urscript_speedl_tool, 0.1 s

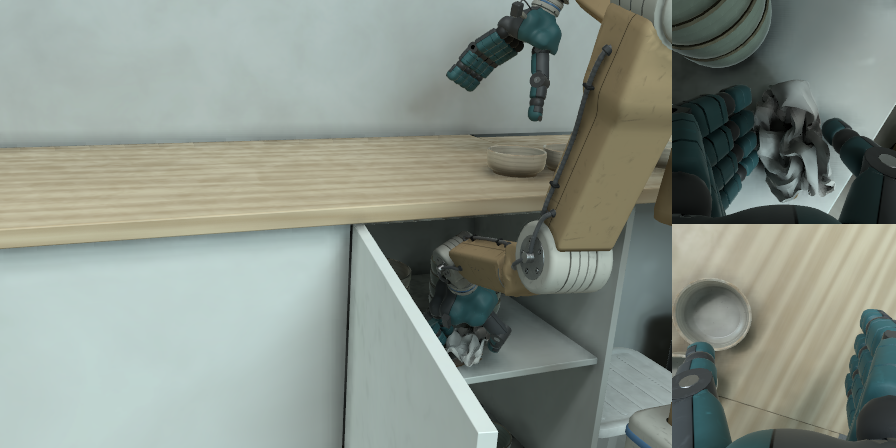R 344 143 1448, -43 90 -6, -68 -28 67, 156, tips 0 -96 181, 43 93 184, 14 93 184, -14 93 184, -43 93 184. L 299 627 1314, 24 81 54, 79 16 -59, 77, tips 0 58 180, 43 -45 183, 14 -45 183, -14 -45 183, -43 -45 183. Camera 1164, 1 29 96, 100 -3 0

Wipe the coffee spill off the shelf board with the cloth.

speedl(in_tool([0.001, 0.000, 0.000, 0.00, 0.00, 0.00]), a=5) # right
rq_move(0) # right
set_thumb([0.000, 0.000, 0.000]) # right
set_index([0.000, 0.000, 0.000]) # right
set_middle([0.000, 0.000, 0.000]) # right
set_ring([0.000, 0.000, 0.000]) # right
set_little([0.000, 0.000, 0.000]) # right
speedl(in_tool([-0.126, -0.105, -0.062, 0.00, 0.00, 0.00]), a=5) # left
rq_move(153) # left
set_thumb([0.000, 0.010, 0.000]) # left
set_index([0.000, 0.000, 0.000]) # left
set_middle([0.000, 0.000, 0.000]) # left
set_ring([0.000, 0.000, 0.000]) # left
set_little([0.000, 0.000, 0.000]) # left
